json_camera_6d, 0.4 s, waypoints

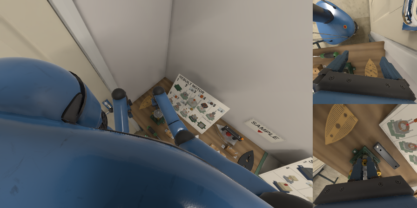R 15 27 877, 1 45 89, 98 -16 8, 16. L -208 49 813, 0 45 89, -47 -79 40, 94. Base. Camera 903, 0 -46 -89
{"right": {"position": [0.015, 0.027, 0.877], "rotation": [-0.179, -0.876, 0.448, 0.984, -0.162, 0.076], "gripper": 0.016}, "left": {"position": [-0.208, 0.049, 0.813], "rotation": [-0.885, 0.418, -0.207, -0.466, -0.788, 0.401], "gripper": 0.094}, "base": [0.000, 0.000, 0.000]}

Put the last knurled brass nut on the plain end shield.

{"right": {"position": [0.015, 0.027, 0.880], "rotation": [-0.179, -0.876, 0.449, 0.984, -0.162, 0.076], "gripper": 0.008}, "left": {"position": [-0.208, 0.049, 0.813], "rotation": [-0.885, 0.418, -0.206, -0.466, -0.789, 0.401], "gripper": 0.094}, "base": [0.000, 0.000, 0.000]}
